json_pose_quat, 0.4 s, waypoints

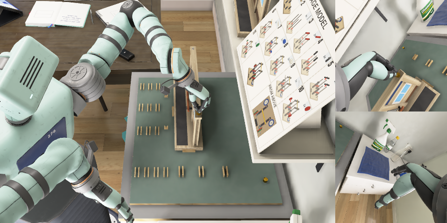R 429 -55 283, 0 0 -100, 100 0 0, 81, tips 13 -10 103, 18 89 104, 3 90 105. L 427 392 227, 0 0 -100, -96 -29 0, 0, tips 12 -38 104, 18 -42 105, 4 -40 103. Base. Camera 746 -316 1106, -34 56 -76, 85 53 0
{"right": {"position": [0.429, -0.055, 0.283], "rotation": [0.001, -0.707, -0.707, 0.000], "gripper": 0.081, "thumb": [0.013, -0.010, 0.103], "index": [0.018, 0.089, 0.104], "middle": [0.003, 0.090, 0.105]}, "left": {"position": [0.427, 0.392, 0.227], "rotation": [0.000, -0.803, 0.597, -0.002], "gripper": 0.000, "thumb": [0.012, -0.038, 0.104], "index": [0.018, -0.042, 0.105], "middle": [0.004, -0.040, 0.103]}, "base": [0.000, 0.000, 0.000]}

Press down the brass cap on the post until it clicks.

{"right": {"position": [0.430, -0.055, 0.282], "rotation": [0.000, -0.707, -0.707, 0.001]}, "left": {"position": [0.428, 0.393, 0.212], "rotation": [-0.001, -0.801, 0.599, 0.000], "thumb": [0.014, -0.048, 0.100], "index": [0.017, -0.036, 0.103], "middle": [0.003, -0.039, 0.104]}, "base": [0.000, 0.000, -0.001]}
